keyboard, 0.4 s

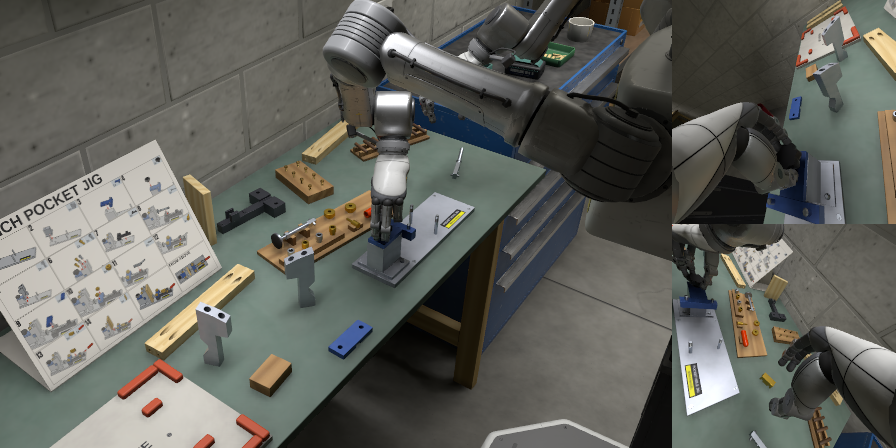R 254 749 1449, 0 100 0, -100 0 -3, 51, tips 13 17 134, 25 85 136, 7 85 135, -11 44 71. L 88 836 1134, 1 100 0, 9 0 100, 35, tips 14 -23 134, 26 -75 135, 7 -75 135, -11 -47 60. Base. Camera 1806, 0 59 81, 100 0 0

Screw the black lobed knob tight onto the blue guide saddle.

R> x1 L> f1 x1 thumb 1 22 4 index 1 -11 2 middle -1 -11 3
